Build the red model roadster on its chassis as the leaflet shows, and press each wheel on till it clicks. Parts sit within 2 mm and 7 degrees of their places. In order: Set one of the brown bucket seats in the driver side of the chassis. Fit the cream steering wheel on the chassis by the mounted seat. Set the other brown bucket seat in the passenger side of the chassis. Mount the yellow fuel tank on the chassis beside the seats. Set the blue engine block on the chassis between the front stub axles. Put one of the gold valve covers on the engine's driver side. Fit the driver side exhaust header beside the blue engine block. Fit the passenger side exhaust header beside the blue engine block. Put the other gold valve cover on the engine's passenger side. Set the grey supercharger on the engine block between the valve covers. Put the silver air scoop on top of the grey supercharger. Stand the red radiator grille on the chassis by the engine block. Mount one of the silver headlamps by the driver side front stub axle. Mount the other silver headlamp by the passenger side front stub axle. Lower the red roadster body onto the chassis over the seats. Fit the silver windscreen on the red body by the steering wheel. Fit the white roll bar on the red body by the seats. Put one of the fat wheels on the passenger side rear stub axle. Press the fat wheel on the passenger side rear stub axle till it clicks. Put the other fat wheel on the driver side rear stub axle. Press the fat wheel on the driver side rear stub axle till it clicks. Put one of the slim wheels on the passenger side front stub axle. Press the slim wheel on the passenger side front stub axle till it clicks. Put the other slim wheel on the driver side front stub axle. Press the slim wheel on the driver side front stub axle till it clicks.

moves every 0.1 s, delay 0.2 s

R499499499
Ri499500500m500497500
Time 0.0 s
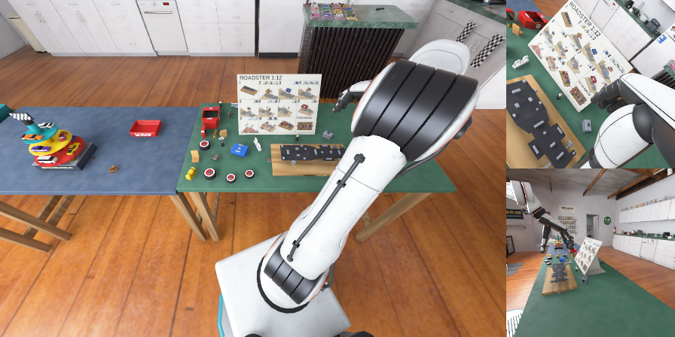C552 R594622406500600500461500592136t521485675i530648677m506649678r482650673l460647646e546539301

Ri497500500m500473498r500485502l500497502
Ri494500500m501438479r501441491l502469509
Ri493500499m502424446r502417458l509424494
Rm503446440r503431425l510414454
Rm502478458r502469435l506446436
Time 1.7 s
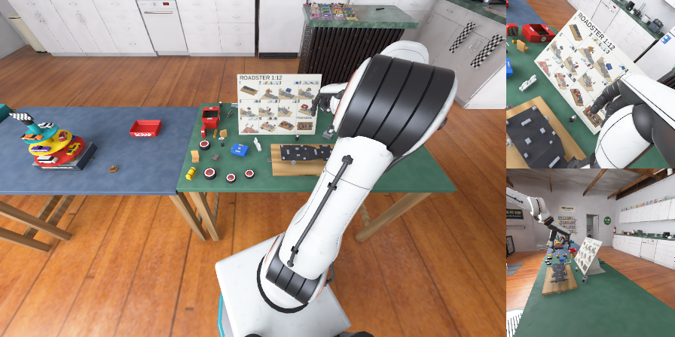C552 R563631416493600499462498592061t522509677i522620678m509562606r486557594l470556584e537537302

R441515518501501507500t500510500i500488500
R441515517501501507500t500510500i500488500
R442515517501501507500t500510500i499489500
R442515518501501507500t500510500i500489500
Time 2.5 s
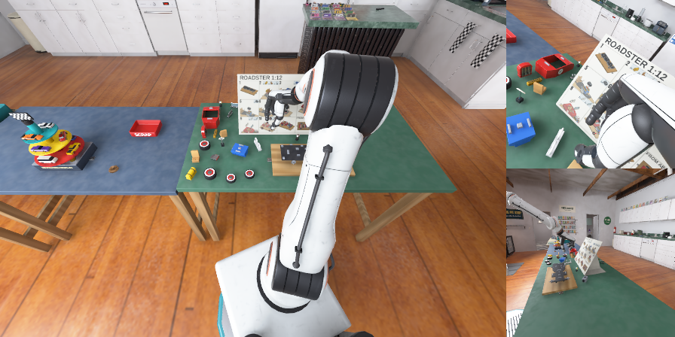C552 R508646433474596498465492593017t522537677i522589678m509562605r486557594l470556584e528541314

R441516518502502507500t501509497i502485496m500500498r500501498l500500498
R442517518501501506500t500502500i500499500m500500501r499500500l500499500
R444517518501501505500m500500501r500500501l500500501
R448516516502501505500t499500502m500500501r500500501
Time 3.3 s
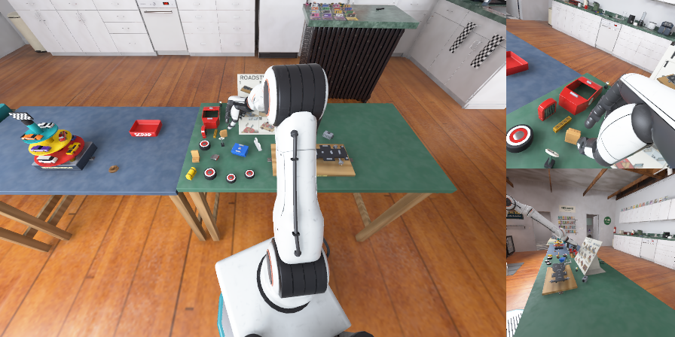C552 R464659446461592499468487594003t522548676i523582677m509562605r486557593l470555585e515553331

R498503501
hold
hold
R501499499
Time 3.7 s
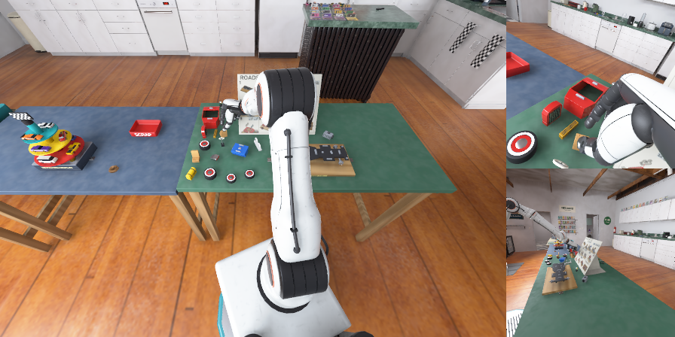C552 R460663448460592500468486594007t522546677i522586678m509562605r486557594l470555585e514554333

hold
R501501499
R501507499
R501514498500500501500
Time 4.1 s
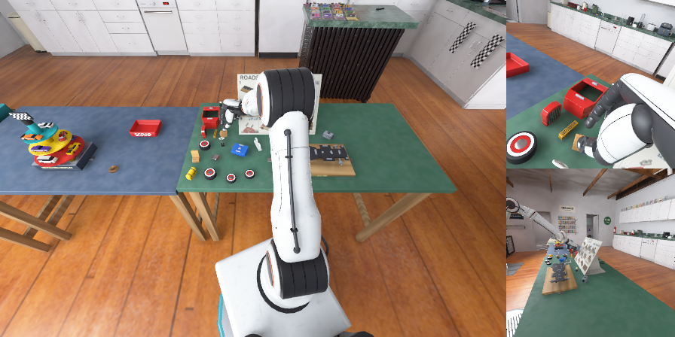C552 R460663448460591501469486594007t522546677i522586678m509562605r486557594l470555584e514554333

R501516498
R501513499t500505500i500498500
R501507499500500500500t500506500i500496500
R501503499t500506500
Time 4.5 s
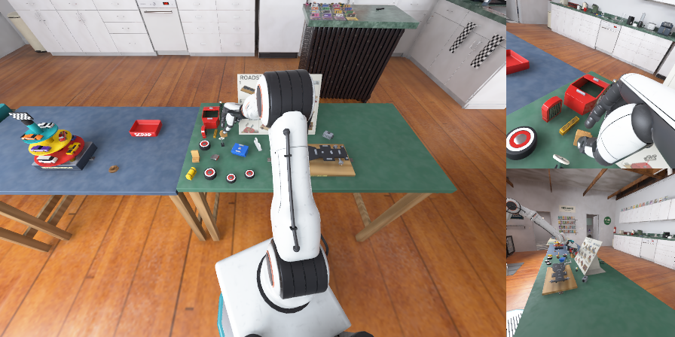C552 R460669447459591500469486594006t522547677i522586678m509562605r486557594l470555584e514557336

R500501499t499505500i500496500
Rt499505500i500496500
Rt500505500i501496500
Rt500502499i500499499
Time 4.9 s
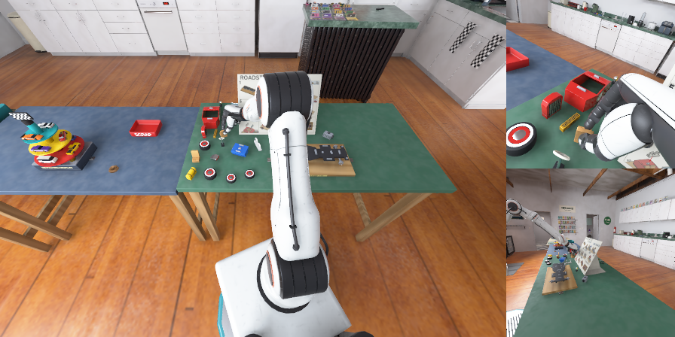C552 R460671448459591500469486594000t521553677i523581678m509562605r486557594l470555584e514557336

Rt501506498i501494498m500500498r500500498l500501499
Rt501510496i501490496m500500495r500500496l501500496
Rt501512496i502488496r500500496l501501496
Rt501512496i502488496m500500495r500500496l501501496
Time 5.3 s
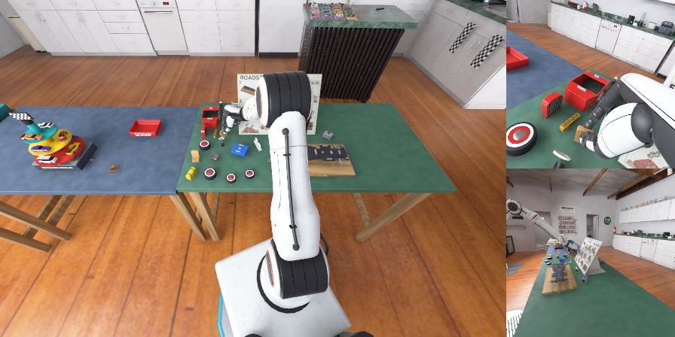C552 R460671448459591500469486594000t521555677i523580678m509562603r486557592l470556583e514557336

Rm500500496r500500496l501501496
Rm500500496r500501496
R501498499m500500496r500501496l500501497
Rm500500496r500501496l500501497
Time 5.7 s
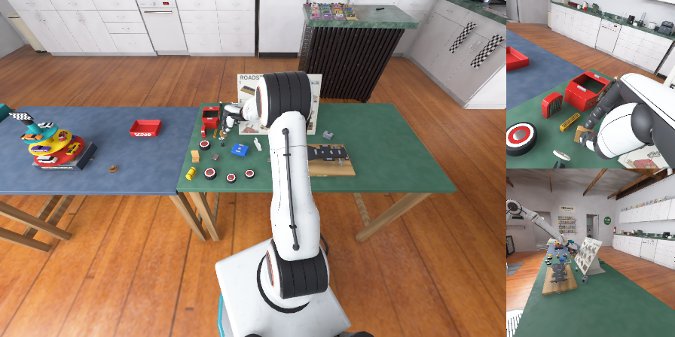C552 R460671448459591500469486594000t521555676i523579678m509563597r486557587l470557578e514557336

Rm500500496r500501496l500501497
Rm500500496r499501496l500501497
Rm500500496r499501497
hold
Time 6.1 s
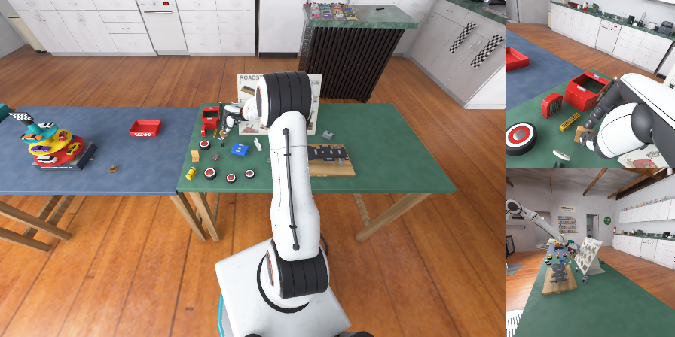C552 R461670447459591500469486594000t521555676i523579678m509563592r486558581l469558574e514557336

R503491498498500500500m500501498r500502499l500501499
R506480497496501501500
R514472496492502503500
R524471492486504504500r499502499
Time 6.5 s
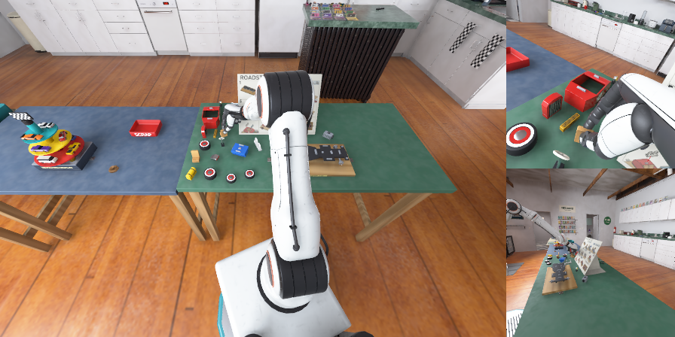C552 R462667447458591498469488594000t521555676i523579678m509564590r486560580l469560573e515556334

R532474490481506503500
R536478488477509502500
R539482487473512500500
R541484486471516496500
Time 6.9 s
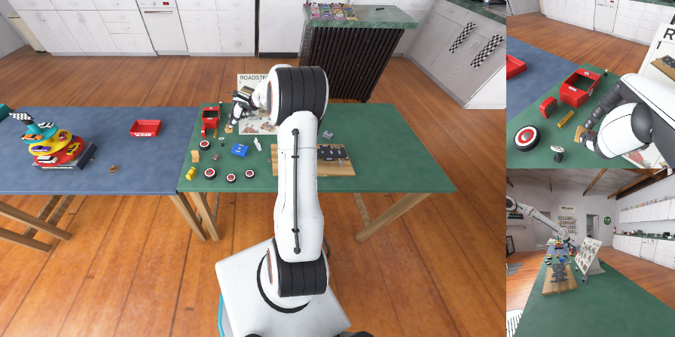C552 R476655441452584476481517597000t521555676i523579678m509564589r485561579l469560572e520553332

R542486485471519491500
R541488484473522487500
R539490484477524484500
R536491484482526481500
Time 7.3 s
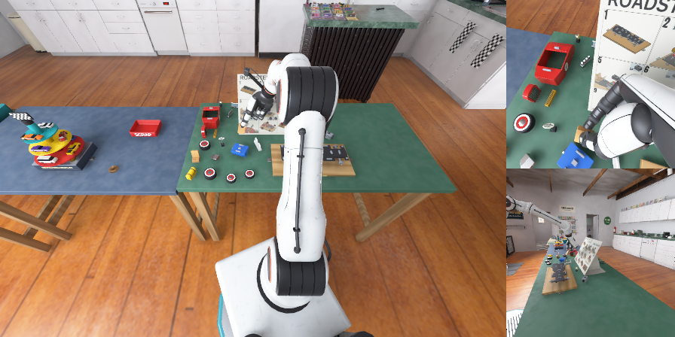C552 R491650434451577460510551586000t521555676i523579678m509564589r485561579l469560572e523553332

R534491484486527479500
R532492483491527478500
R532493482496527477500
R531493481501527476500
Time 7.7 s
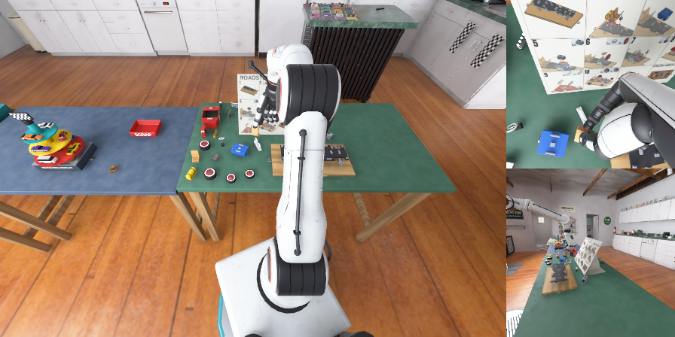C552 R507647428456582464557556559000t521555676i523579678m509564589r485561579l469560572e522549328

R529493481505526476500
R528495481509524478500
R528496481512522479500
R528497481514520481500
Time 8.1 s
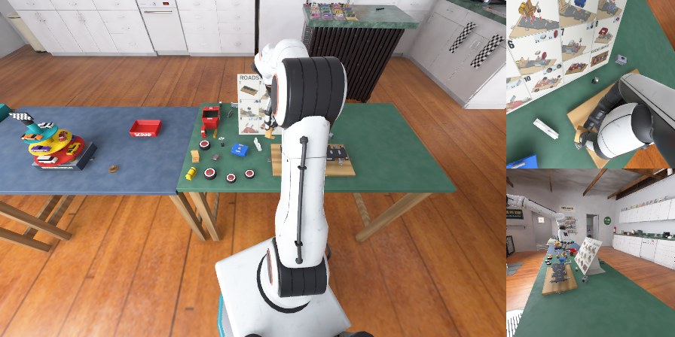C552 R523645421477597490593525528000t521555676i523579678m509564589r485561579l469560572e519542317

R528498481516518482500
R528500480518516484500
R529501480519514486500
R528502481518512489500
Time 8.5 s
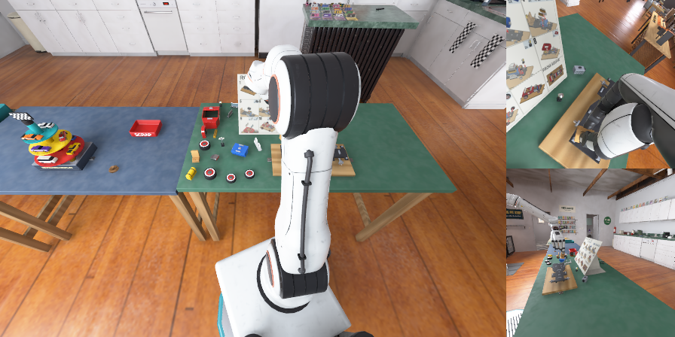C552 R537644415502598519600497504000t521555676i523579678m509564589r485561579l469560572e518537306

R525506484515509491500
R517513489510506494500
R509518494505503496500
R503517497502501498500
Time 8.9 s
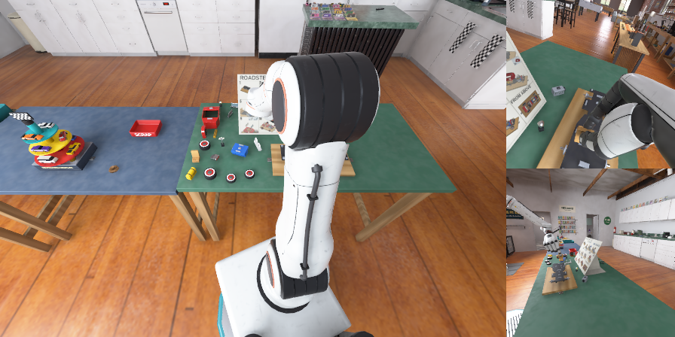C552 R547646411514592536599488492000t521555676i523579678m509564589r485561579l469560572e518535301

R501513498
R500508499
R500505499
R500502499
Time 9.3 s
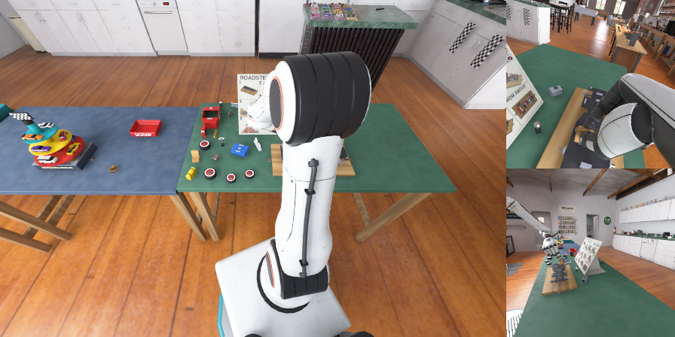C552 R547652410516591538599486491000t521555676i523579678m509564589r485561579l469560572e517537305

R500501499
hold
hold
hold
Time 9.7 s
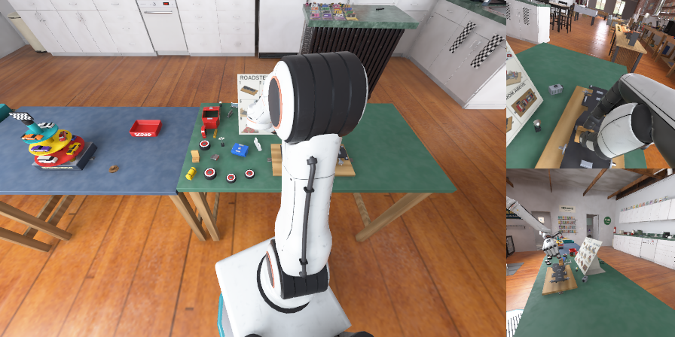C552 R547653410516591538599486491000t521555676i523579678m509564589r485561579l469560572e517537305

R500499499501499500500
R499499499502498499500
R499500498502497499500
R499500498503496499500
R500501499
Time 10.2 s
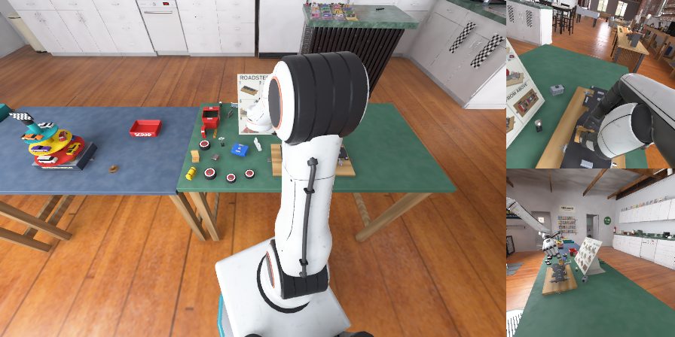C552 R547654410516590540599486494000t521555676i523579678m509564589r485561579l469560572e517537304

R500503499
R500503500
R500503499
R500504499
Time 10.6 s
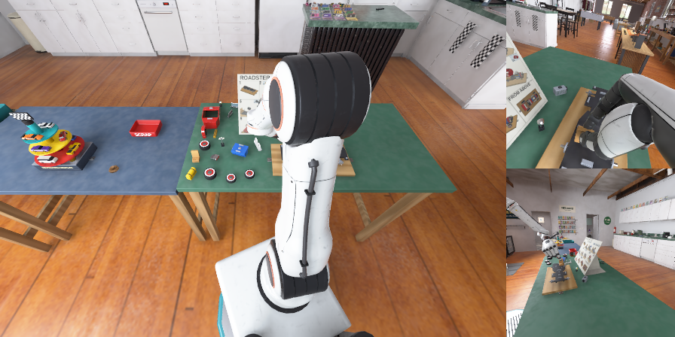C552 R547655410515589542599485496000t521555676i523579678m509564589r485561579l469560572e517536304

R500504499
R500504499
R501506499
R501499499
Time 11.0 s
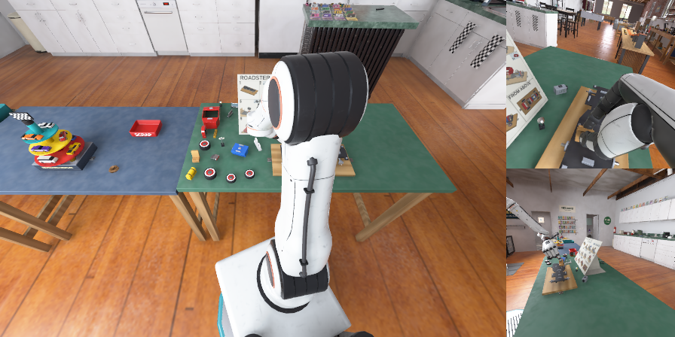C552 R547656411516589542599485496000t522555676i523579678m509564589r485561579l469560572e517537305

hold
hold
hold
hold
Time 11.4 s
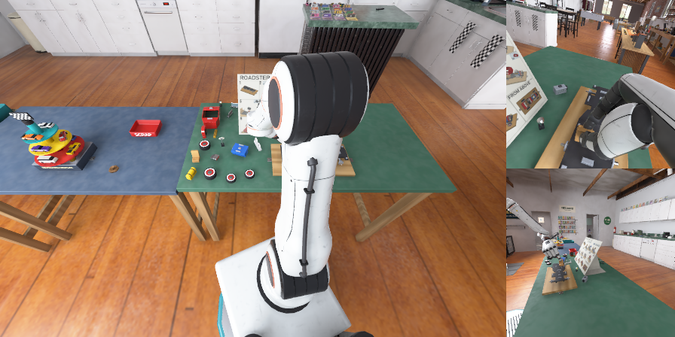C552 R547655410515589542599485496000t521555676i523579678m509564589r485561579l469560572e517537304

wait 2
R501498499t502512496
R501497500
R502498501500499502500
R502499501500498503500
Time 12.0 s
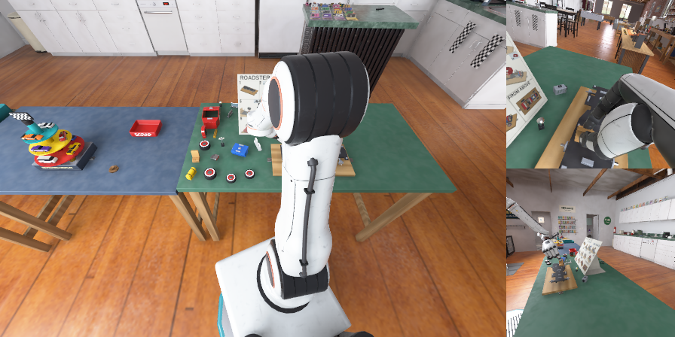C552 R547655410515589542599485496000t522555676i523579678m509564589r485561579l469560572e517537304

R502501500
R500503499
R500504499
R500506499
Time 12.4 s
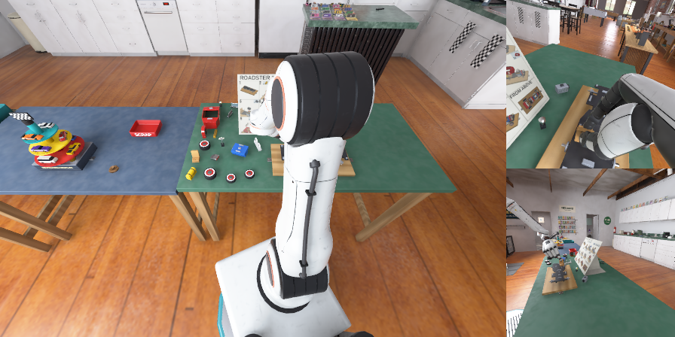C552 R547655411512590542599488497000t522555676i523579678m509564589r485561579l469560572e518536303

R500499499500500500500
hold
hold
hold
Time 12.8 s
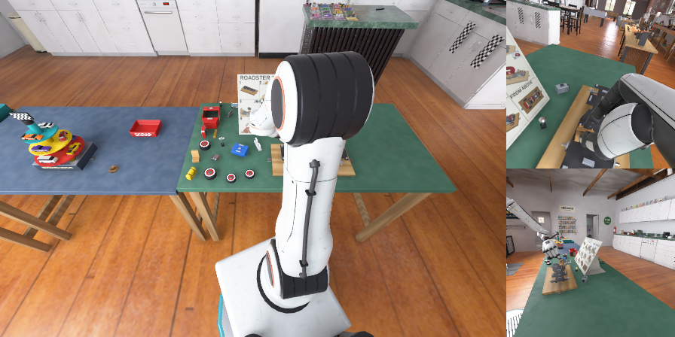C552 R547655411512590543599488497000t522555676i523579678m509564589r485561579l469560572e518536303

R501500499
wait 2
R500499499
R500498499
R501498499
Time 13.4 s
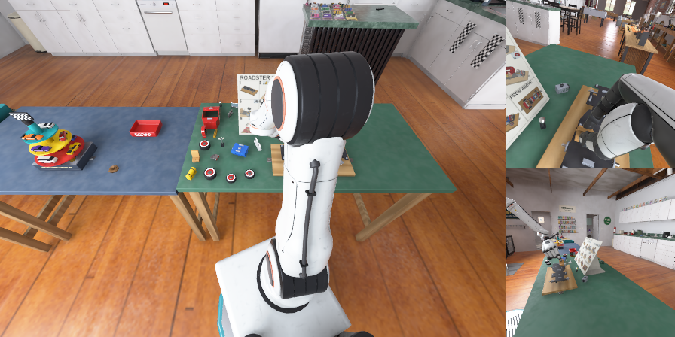C552 R547655411512590543599488497000t522555676i523579678m509564589r485561579l469560572e518536303

R501498498499499499500
R501500498
R500503499
R500505499
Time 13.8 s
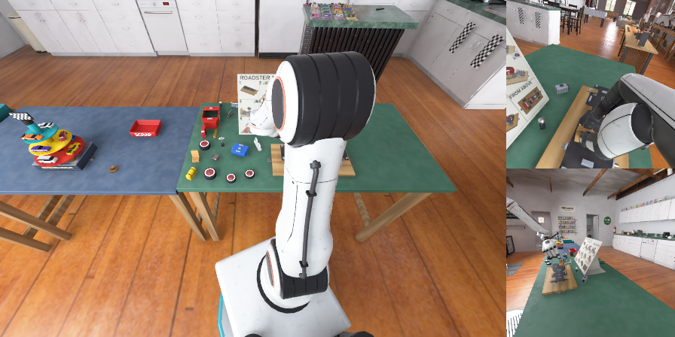C552 R547655410513590542599487498000t522555676i523579678m509564589r485561579l469560572e518536303

R500505499
R500499500
R501499499
hold
